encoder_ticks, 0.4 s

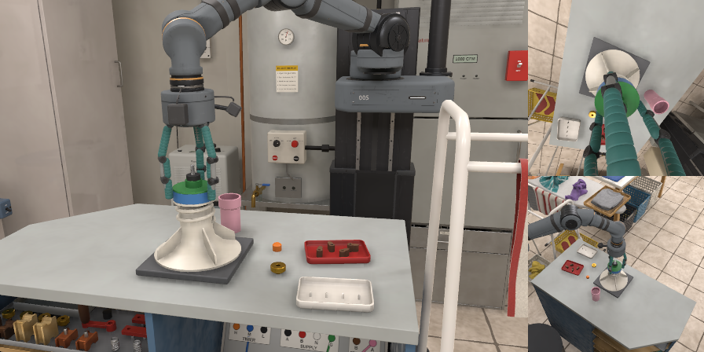R joints -4 51 62 60 -19 68 -39, 552 -341 155, 0 0 -100, -43 -90 0, 84. Torso joints 882. Camera 1385 13 436, -93 -23 -28, -24 97 -2
2000,2623,2751,2732,1833,2822,1602,84,882

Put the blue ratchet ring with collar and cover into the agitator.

2000,2623,2751,2732,1833,2822,1602,102,882
